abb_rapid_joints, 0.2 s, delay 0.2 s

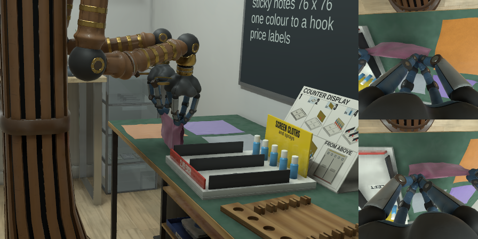R joints -10 -13 -16 114 6 -97 -20, 395 -20 136, 0 17 -98, 71 70 13, 0, tips 0 -11 180, 9 -2 183, 0 9 183, -11 2 181. L joints -18 -18 10 118 13 -99 -34, 396 169 137, 0 -18 -98, -71 69 -12, 1, tips 0 11 180, 11 3 184, -2 -10 184, -12 -2 180. Torso joints 643. Base. Camera -239 -1674 548, 35 91 -23, 94 -35 4
T_ROB_R: MoveAbsJ [-9.6,-13.1,-15.5,113.9,5.5,-96.7,-19.5], vmax, fine, tool0;
T_ROB_R: g_MoveTo 0.5;
T_ROB_R: Set_thumb [0.0,-11.1,180.1];
T_ROB_R: Set_index [8.6,-1.5,183.0];
T_ROB_R: Set_middle [0.3,8.9,182.6];
T_ROB_R: Set_ring [-11.0,1.8,180.5];
T_ROB_L: MoveAbsJ [-18.3,-18.3,10.4,118.3,13.4,-98.5,-34.2], vmax, fine, tool0;
T_ROB_L: g_MoveTo 1.4;
T_ROB_L: Set_thumb [0.0,10.6,179.5];
T_ROB_L: Set_index [10.6,2.7,183.8];
T_ROB_L: Set_middle [-1.9,-10.4,183.9];
T_ROB_L: Set_ring [-12.0,-2.1,180.2];
Set_torso [642.6];
Set_base [0.0,0.0,0.0];

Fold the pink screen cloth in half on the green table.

T_ROB_R: MoveAbsJ [-9.6,-13.0,-15.5,113.7,5.5,-96.7,-19.5], vmax, fine, tool0;
T_ROB_R: g_MoveTo 0.0;
T_ROB_R: Set_thumb [0.0,12.3,164.6];
T_ROB_R: Set_index [-31.1,0.2,157.7];
T_ROB_R: Set_middle [0.2,-27.7,157.1];
T_ROB_R: Set_ring [22.9,-0.2,156.7];
T_ROB_L: MoveAbsJ [-18.2,-18.1,10.5,118.1,13.4,-98.6,-34.4], vmax, fine, tool0;
T_ROB_L: g_MoveTo 0.0;
T_ROB_L: Set_thumb [0.0,-11.2,165.2];
T_ROB_L: Set_index [-28.9,0.3,157.8];
T_ROB_L: Set_middle [-0.3,29.8,158.1];
T_ROB_L: Set_ring [21.1,0.4,157.6];
